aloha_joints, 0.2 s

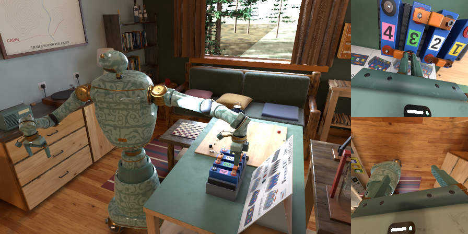R joints 14 52 5 115 164 164 124, 376 -430 48, -9 0 -100, 0 -100 0, 110. L joints 72 76 -48 55 117 -122 92, 429 686 146, 0 1 -100, -96 27 0, 9. Torso joints 305. Base. Camera 1380 575 802, -90 -17 -41, -17 98 -2
[1.258, 1.327, -0.845, 0.963, 2.045, -2.122, 1.599, 0.08, 0.241, 0.906, 0.084, 2.002, 2.866, 2.869, 2.160, 1.00, 0.305, 0.000, 0.000, 0.000]

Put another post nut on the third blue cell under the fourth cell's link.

[1.234, 1.319, -0.803, 0.959, 2.037, -2.136, 1.210, 0.00, 0.241, 0.906, 0.084, 2.001, 2.866, 2.869, 2.160, 1.00, 0.305, 0.000, 0.000, 0.000]
